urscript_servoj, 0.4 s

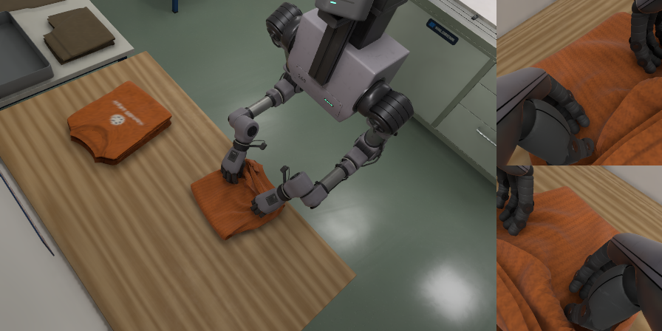R joints -31 -5 113 -161 54 158, 276 -68 27, -10 18 -98, 96 26 -5, 14, tips 15 32 125, 22 61 125, 5 61 125, -12 61 122, -31 62 110. L joints -30 -4 113 -160 55 159, 280 73 28, -11 -18 -98, -96 26 6, 14, tips 15 -32 124, 22 -61 126, 5 -61 125, -12 -62 122, -31 -63 109. Torso joints 554. Base. Camera 923 413 1362, -45 -31 -84, -74 65 16
servoj([-0.5349, -0.0803, 1.9744, -2.8030, 0.9375, 2.7589]) # right
rq_move(218) # right
set_thumb([0.015, 0.032, 0.125]) # right
set_index([0.022, 0.061, 0.125]) # right
set_middle([0.005, 0.061, 0.125]) # right
set_ring([-0.012, 0.061, 0.122]) # right
set_little([-0.031, 0.062, 0.110]) # right
servoj([-0.5190, -0.0615, 1.9759, -2.8009, 0.9545, 2.7820]) # left
rq_move(219) # left
set_thumb([0.015, -0.032, 0.124]) # left
set_index([0.022, -0.061, 0.126]) # left
set_middle([0.005, -0.061, 0.125]) # left
set_ring([-0.012, -0.062, 0.122]) # left
set_little([-0.031, -0.063, 0.109]) # left
set_torso([0.554])
set_base([0.000, 0.000, 0.0000])

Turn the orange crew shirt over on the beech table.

servoj([-0.5179, -0.0840, 1.9735, -2.8321, 0.9849, 2.7833]) # right
set_middle([0.005, 0.061, 0.126]) # right
set_ring([-0.012, 0.062, 0.122]) # right
set_little([-0.031, 0.063, 0.110]) # right
servoj([-0.5033, -0.0636, 1.9735, -2.8168, 0.9965, 2.8021]) # left
set_middle([0.005, -0.062, 0.125]) # left
set_ring([-0.013, -0.062, 0.122]) # left
